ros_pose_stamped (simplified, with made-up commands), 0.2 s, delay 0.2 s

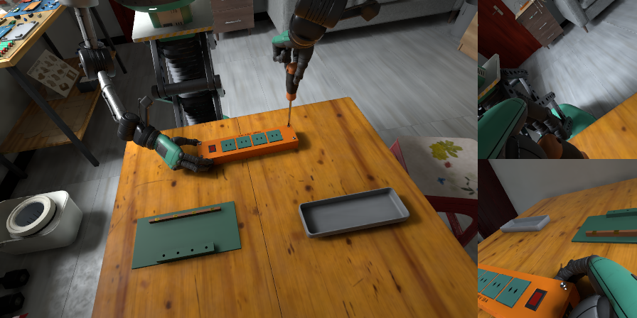R 468 48 704, -20 81 -55, 97 24 0, 68, tips 15 7 124, 23 90 126, 7 89 125, -10 43 56, -22 42 51. L 434 316 895, -5 -3 -100, 100 2 -6, 24, tips 14 -27 124, 23 -65 125, 6 -67 126, -10 -43 56, -21 -38 54. Base. Camera 961 143 1237, -64 0 -77, 13 99 -10
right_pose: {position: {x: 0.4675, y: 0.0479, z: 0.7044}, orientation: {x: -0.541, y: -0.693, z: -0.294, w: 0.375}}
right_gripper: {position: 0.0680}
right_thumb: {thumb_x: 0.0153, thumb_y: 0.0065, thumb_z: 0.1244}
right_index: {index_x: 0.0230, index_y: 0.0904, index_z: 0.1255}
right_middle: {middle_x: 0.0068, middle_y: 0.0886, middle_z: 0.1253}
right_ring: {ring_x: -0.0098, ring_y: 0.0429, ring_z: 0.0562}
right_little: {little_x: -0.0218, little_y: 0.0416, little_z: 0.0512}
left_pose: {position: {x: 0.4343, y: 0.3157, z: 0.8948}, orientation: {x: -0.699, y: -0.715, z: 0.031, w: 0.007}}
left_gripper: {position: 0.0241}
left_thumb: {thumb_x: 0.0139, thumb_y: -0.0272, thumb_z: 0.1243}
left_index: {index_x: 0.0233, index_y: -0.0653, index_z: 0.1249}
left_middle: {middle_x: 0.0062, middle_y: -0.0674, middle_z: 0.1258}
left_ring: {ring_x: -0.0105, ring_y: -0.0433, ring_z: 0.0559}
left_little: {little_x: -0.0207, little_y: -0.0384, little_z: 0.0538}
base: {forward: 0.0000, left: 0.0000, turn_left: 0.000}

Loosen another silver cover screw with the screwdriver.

right_pose: {position: {x: 0.4676, y: 0.0479, z: 0.7046}, orientation: {x: -0.541, y: -0.693, z: -0.293, w: 0.376}}
right_gripper: {position: 0.0535}
right_thumb: {thumb_x: 0.0177, thumb_y: 0.0362, thumb_z: 0.1205}
right_index: {index_x: 0.0220, index_y: 0.0737, index_z: 0.1253}
right_middle: {middle_x: 0.0064, middle_y: 0.0717, middle_z: 0.1224}
right_ring: {ring_x: -0.0101, ring_y: 0.0424, ring_z: 0.0560}
right_little: {little_x: -0.0213, little_y: 0.0411, little_z: 0.0515}
left_pose: {position: {x: 0.4325, y: 0.3165, z: 0.8924}, orientation: {x: -0.543, y: -0.839, z: 0.032, w: 0.001}}
left_gripper: {position: 0.0094}
left_thumb: {thumb_x: 0.0169, thumb_y: -0.0544, thumb_z: 0.1151}
left_index: {index_x: 0.0216, index_y: -0.0536, index_z: 0.1209}
left_middle: {middle_x: 0.0057, middle_y: -0.0522, middle_z: 0.1199}
left_ring: {ring_x: -0.0106, ring_y: -0.0434, ring_z: 0.0555}
left_little: {little_x: -0.0198, little_y: -0.0384, little_z: 0.0540}
base: {forward: -0.0001, left: -0.0001, turn_left: 0.000}
